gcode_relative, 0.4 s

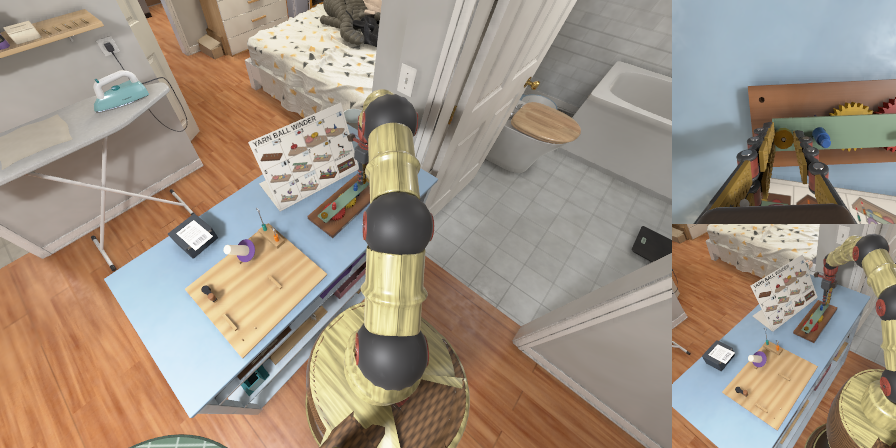R 552 -514 83, 0 0 -100, -8 100 0, 24. Base. Camera 31 134 967, 41 -38 -83, -68 -73 0

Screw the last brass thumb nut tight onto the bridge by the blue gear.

G91 G1 X0.0 Y-0.5 Z0.1 A-0.1 B-0.1 C-30.1 S39.4
